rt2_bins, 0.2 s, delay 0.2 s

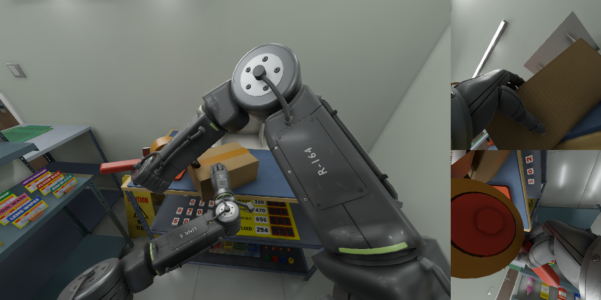R 618 11 1050, 98 19 11, 8 13 -99, 16, tips 14 25 104, 18 54 106, 3 53 106, -10 53 102, -23 51 91. L 531 -239 944, 73 -24 -64, -61 19 -77, 81, tips 13 11 103, 17 -87 105, 3 -89 105, -11 -90 102, -24 -88 86. Base. Head -28 33. Camera 133 -42 1366, 74 -39 -55, -47 -88 0

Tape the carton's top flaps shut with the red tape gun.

0 128 131 108 100 128 128 250 128 128 128 128 128 128 128 128 128 128 128 128 128 128 128 128 128 128 128 128 128 29 128 128 128 128 128 128 128 128 128 128 128 128 128 128 128 128 128 128 128 128
